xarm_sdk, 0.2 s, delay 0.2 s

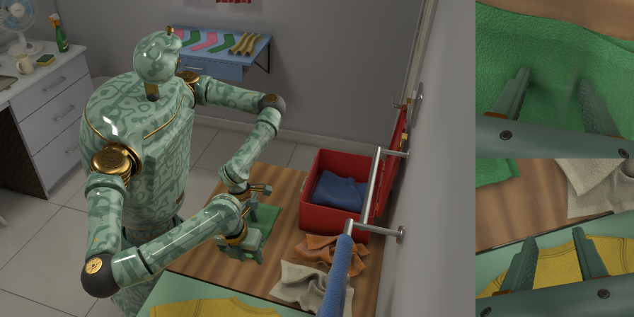R 510 -275 146, 21 25 -95, 98 -7 20, 39. L 436 -53 20, 24 -1 -97, -4 -100 0, 52. Base. Camera 752 -948 1026, -29 74 -61, 94 34 -4
right.set_servo_cartesian([510.2, -274.8, 146.5, 168.1, -15.0, 89.0])
right.set_gripper_position(301)
left.set_servo_cartesian([435.8, -52.9, 19.5, 179.7, -13.9, -2.4])
left.set_gripper_position(404)
base.move(0.0, 0.0, 0.0)

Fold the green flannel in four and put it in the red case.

right.set_servo_cartesian([510.4, -274.9, 146.4, 168.2, -15.0, 89.0])
left.set_servo_cartesian([435.5, -52.5, 17.2, 179.8, -13.8, -2.4])
left.set_gripper_position(325)
base.move(0.0, 0.1, 0.0)
